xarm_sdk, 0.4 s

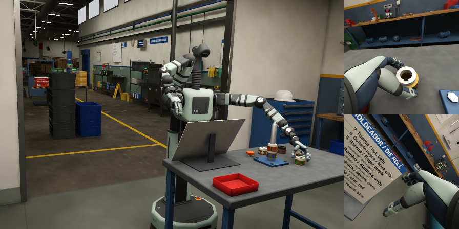R 385 -350 295, 0 0 -100, 100 0 0, 81, tips 13 -10 103, 18 89 104, 3 90 105, -11 90 102. L 689 377 37, 32 -56 -77, -87 -50 0, 71, tips 13 3 104, 20 -81 105, 5 -81 105, -8 -35 50. Base. Camera 1774 -1180 546, -85 50 -16, 49 87 5
right.set_servo_cartesian([385.3, -350.1, 295.3, -179.9, 0.0, 90.0])
right.set_gripper_position(850)
right.move_thumb(12.5, -10.3, 103.3)
right.move_index(17.7, 89.0, 104.3)
right.move_middle(3.3, 89.6, 105.3)
right.move_ring(-10.5, 89.9, 102.2)
left.set_servo_cartesian([688.6, 376.8, 36.5, -179.7, -40.0, -60.2])
left.set_gripper_position(749)
left.move_thumb(12.9, 2.5, 104.1)
left.move_index(20.4, -81.0, 105.5)
left.move_middle(5.2, -81.1, 105.2)
left.move_ring(-8.1, -34.8, 49.5)
base.move(0.0, 0.0, 0.0)

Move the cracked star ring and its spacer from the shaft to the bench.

right.set_servo_cartesian([385.1, -350.1, 295.5, -179.9, 0.0, 90.0])
left.set_servo_cartesian([654.6, 369.5, 78.7, -179.8, -40.0, -60.2])
left.set_gripper_position(812)
left.move_thumb(13.2, 5.6, 104.5)
left.move_index(19.4, -83.7, 105.4)
left.move_middle(5.2, -84.1, 105.2)
left.move_ring(-8.1, -33.8, 54.5)
base.move(-0.2, 0.1, 0.0)
